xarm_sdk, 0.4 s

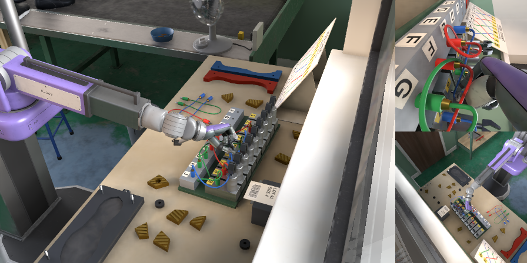R 844 110 68, 74 -9 -66, 21 97 11, 0, tips 12 43 121, 17 52 120, 7 33 72, -8 29 66, -17 30 59. Base. Camera 1186 -884 962, -34 72 -61, 92 40 -4
arm.set_servo_cartesian([844.4, 109.8, 67.5, 170.3, 47.7, 160.4])
arm.set_gripper_position(0)
arm.move_thumb(12.1, 42.8, 121.3)
arm.move_index(17.3, 51.9, 119.9)
arm.move_middle(6.7, 33.2, 71.8)
arm.move_ring(-7.8, 29.1, 65.6)
arm.move_little(-17.3, 30.5, 58.5)
base.move(0.0, 0.0, 0.0)

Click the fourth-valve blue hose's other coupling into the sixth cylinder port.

arm.set_servo_cartesian([845.1, 109.6, 67.7, 170.4, 47.8, 160.4])
arm.move_thumb(15.6, 49.2, 119.5)
arm.move_index(18.3, 45.6, 117.9)
arm.move_middle(6.8, 32.9, 74.3)
arm.move_ring(-8.1, 29.1, 65.1)
arm.move_little(-16.3, 30.7, 59.9)
base.move(-0.1, 0.3, 0.0)
